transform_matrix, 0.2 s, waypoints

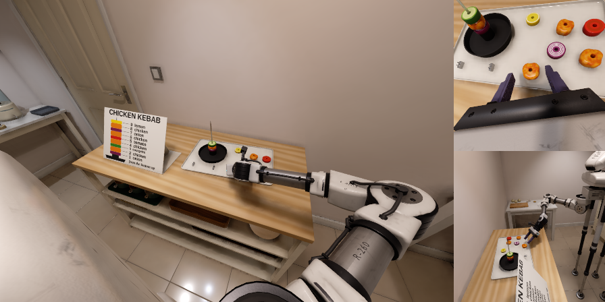R 731 269 70, 61 41 -68, 55 -84 0, 63. Base. Camera 244 43 608, 67 39 -63, 50 -86 0
matrix: 0.566 0.550 0.614 0.731 0.371 -0.835 0.406 0.269 0.736 -0.002 -0.677 0.070; gripper: 0.063
base: 0.000 0.000 0.000

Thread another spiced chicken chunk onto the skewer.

matrix: 0.567 0.549 0.614 0.733 0.371 -0.835 0.405 0.270 0.735 -0.002 -0.678 0.065
